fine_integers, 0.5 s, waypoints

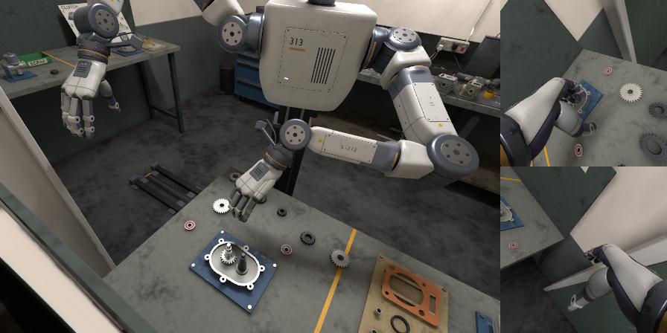R 389 -489 271, 0 0 -100, 100 0 0, 96, tips 15 -12 123, 21 106 124, 4 106 125, -13 107 122, -28 104 102. L 436 -100 112, 2 0 -100, -71 70 -1, 61, tips 15 -9 124, 21 -85 125, 4 -85 126, -12 -85 122, -27 -87 110. Base. Camera 843 -54 607, -74 -9 -66, -18 98 7
38902,-48864,27068,22210,22215,20,9600,1493,-1203,12307,2112,10564,12424,394,10632,12533,-1255,10668,12163,-2814,10436,10223,43593,-10004,11199,-12088,28815,-112,6092,1517,-900,12437,2107,-8469,12507,358,-8516,12563,-1240,-8529,12181,-2720,-8717,10962,0,0,0

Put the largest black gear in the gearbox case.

38916,-48891,27053,22209,22210,7,9600,1492,-1200,12307,2113,10562,12425,393,10631,12533,-1256,10665,12164,-2814,10434,10224,31281,-7665,4474,-9739,29860,-61,6135,1525,-910,12439,2103,-8476,12504,362,-8522,12559,-1236,-8548,12182,-2707,-8713,10963,-3,-7,-2
